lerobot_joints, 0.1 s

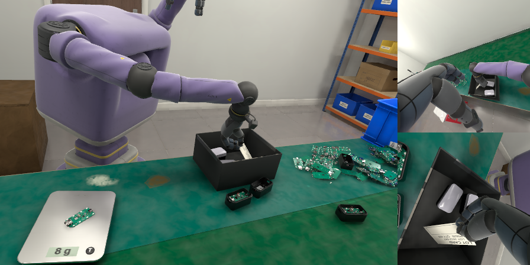R joints 91 7 -81 43 96 -87 -171, 651 -65 103, 41 49 -77, -81 -19 -55, 0, tips 17 35 105, 26 45 106, 7 45 106. L joints 151 -1 -85 81 -77 97 -97, 407 -76 492, 0 0 -100, -100 0 0, 83, tips 17 11 104, 26 -92 107, 7 -92 107. Torso joints 256. Camera 795 -853 533, -31 83 -46, 91 40 12
{"right_j1.pos": 90.8, "right_j2.pos": 6.5, "right_j3.pos": -80.5, "right_j4.pos": 42.8, "right_j5.pos": 96.0, "right_j6.pos": -87.1, "right_j7.pos": -171.2, "right_grip.pos": 0, "right_thumb_x.pos": 17.2, "right_thumb_y.pos": 34.5, "right_thumb_z.pos": 105.1, "right_index_x.pos": 26.3, "right_index_y.pos": 45.0, "right_index_z.pos": 106.1, "right_middle_x.pos": 7.2, "right_middle_y.pos": 45.0, "right_middle_z.pos": 106.1, "left_j1.pos": 151.2, "left_j2.pos": -0.8, "left_j3.pos": -85.1, "left_j4.pos": 81.3, "left_j5.pos": -76.6, "left_j6.pos": 96.7, "left_j7.pos": -96.5, "left_grip.pos": 100, "left_thumb_x.pos": 16.8, "left_thumb_y.pos": 10.8, "left_thumb_z.pos": 104.2, "left_index_x.pos": 26.3, "left_index_y.pos": -91.8, "left_index_z.pos": 106.6, "left_middle_x.pos": 7.2, "left_middle_y.pos": -91.8, "left_middle_z.pos": 106.6, "t1.pos": 256.3}

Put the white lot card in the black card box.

{"right_j1.pos": 90.8, "right_j2.pos": 6.6, "right_j3.pos": -80.6, "right_j4.pos": 43.0, "right_j5.pos": 96.0, "right_j6.pos": -86.9, "right_j7.pos": -171.1, "right_grip.pos": 0, "right_thumb_x.pos": 17.2, "right_thumb_y.pos": 39.0, "right_thumb_z.pos": 103.6, "right_index_x.pos": 26.3, "right_index_y.pos": 42.0, "right_index_z.pos": 104.6, "right_middle_x.pos": 7.2, "right_middle_y.pos": 43.5, "right_middle_z.pos": 105.1, "left_j1.pos": 151.2, "left_j2.pos": -0.8, "left_j3.pos": -85.1, "left_j4.pos": 81.3, "left_j5.pos": -76.6, "left_j6.pos": 96.7, "left_j7.pos": -96.5, "left_grip.pos": 100, "left_thumb_x.pos": 16.8, "left_thumb_y.pos": 10.8, "left_thumb_z.pos": 104.2, "left_index_x.pos": 26.3, "left_index_y.pos": -91.8, "left_index_z.pos": 106.6, "left_middle_x.pos": 7.2, "left_middle_y.pos": -91.8, "left_middle_z.pos": 106.6, "t1.pos": 256.4}
